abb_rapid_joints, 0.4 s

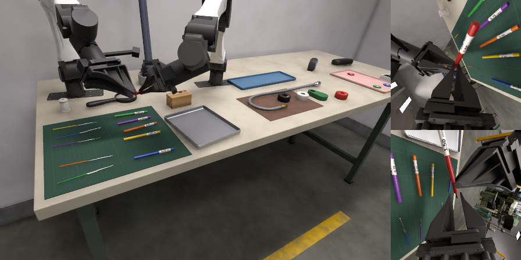R joints 19 -15 135 8 82 77, 391 -115 134, 69 39 -61, 48 39 79, 20. L joints 32 40 67 44 31 7, 390 -81 132, -24 -86 -45, 54 27 -80, 7. Camera 1004 -159 396, -78 31 -54, 33 94 5
T_ROB_R: MoveAbsJ [19.1,-15.1,135.1,8.2,82.1,77.4], vmax, fine, tool0;
T_ROB_R: g_MoveTo 19.7;
T_ROB_L: MoveAbsJ [32.0,40.2,66.7,43.6,31.2,7.0], vmax, fine, tool0;
T_ROB_L: g_MoveTo 7.1;

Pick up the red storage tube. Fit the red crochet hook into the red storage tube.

T_ROB_R: MoveAbsJ [10.2,-20.0,133.3,16.1,75.1,72.1], vmax, fine, tool0;
T_ROB_R: g_MoveTo 31.6;
T_ROB_L: MoveAbsJ [32.0,40.1,66.7,44.0,31.4,6.5], vmax, fine, tool0;
T_ROB_L: g_MoveTo 4.1;
